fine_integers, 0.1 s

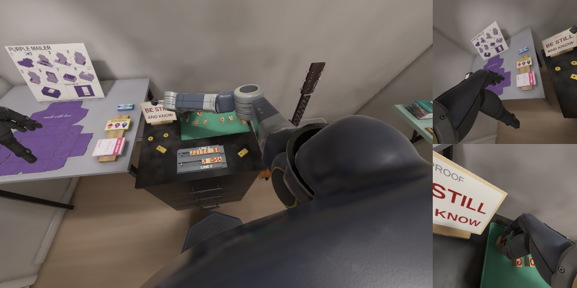R 666 -176 850, 0 0 -100, 77 -64 0, 10, tips 15 29 125, 15 64 126, 6 44 74, -10 40 65, -21 39 59. L 511 264 1141, 0 0 -100, -100 0 0, 96, tips 15 12 123, 21 -106 124, 4 -106 125, -13 -107 122, -28 -104 102. Base. Head -31 57. Camera 95 -35 1447, 47 -28 -84, -51 -86 0
66588,-17559,84970,-28457,-13284,40,1028,1514,2866,12488,1517,6411,12593,623,4376,7382,-963,4027,6538,-2150,3880,5920,51104,26439,114118,22201,-22195,-17,9600,1509,1202,12308,2106,-10567,12423,401,-10621,12530,-1251,-10688,12155,-2811,-10438,10221,0,0,0,-5337,9963

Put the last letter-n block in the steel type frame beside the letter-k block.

66572,-17540,85792,-28455,-13283,44,0,1514,3765,12288,1617,5511,12393,622,4363,7118,-964,4027,6270,-2046,3863,5655,51126,26445,114108,22207,-22201,-42,9600,1509,1202,12308,2106,-10567,12423,401,-10621,12530,-1251,-10689,12155,-2811,-10438,10221,-4,21,-1,-5333,9961
